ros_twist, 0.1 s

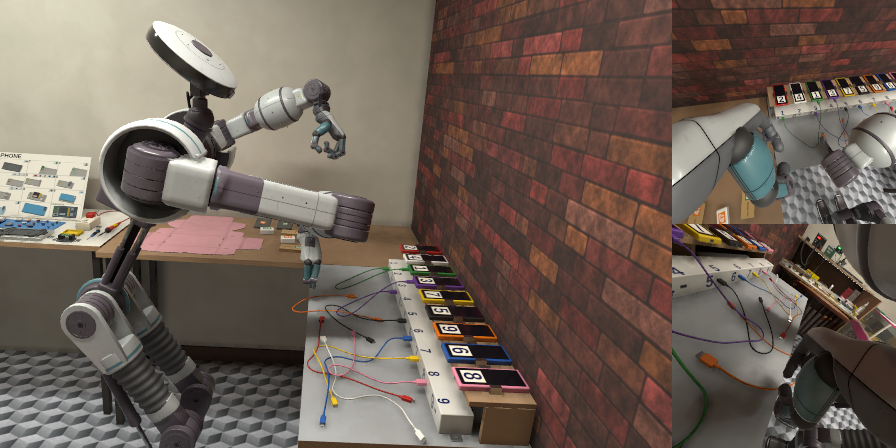R 437 183 41, 0 -4 -100, 1 -100 4, 3, tips 24 41 133, 26 75 136, 9 54 93. L 454 483 419, -34 -48 -81, -91 -6 42, 9, tips 24 -37 133, 26 -80 135, 9 -54 93. Base. Camera 435 -1366 707, 4 96 -28, 100 -2 6

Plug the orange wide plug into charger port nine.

right_twist: {linear: {x: 0.042, y: 0.008, z: 0.053}, angular: {x: 0.00, y: 0.00, z: 0.00}}
right_gripper: {position: 0.003}
right_thumb: {thumb_x: 0.000, thumb_y: 0.000, thumb_z: 0.000}
right_index: {index_x: 0.000, index_y: 0.000, index_z: 0.000}
right_middle: {middle_x: 0.000, middle_y: 0.000, middle_z: 0.000}
left_twist: {linear: {x: 0.000, y: 0.000, z: 0.000}, angular: {x: 0.00, y: 0.00, z: 0.00}}
left_gripper: {position: 0.009}
left_thumb: {thumb_x: 0.000, thumb_y: 0.000, thumb_z: 0.000}
left_index: {index_x: 0.000, index_y: 0.000, index_z: 0.000}
left_middle: {middle_x: 0.000, middle_y: 0.000, middle_z: 0.000}
cmd_vel: {linear: {x: 0.000, y: 0.000}, angular: {z: 0.00}}
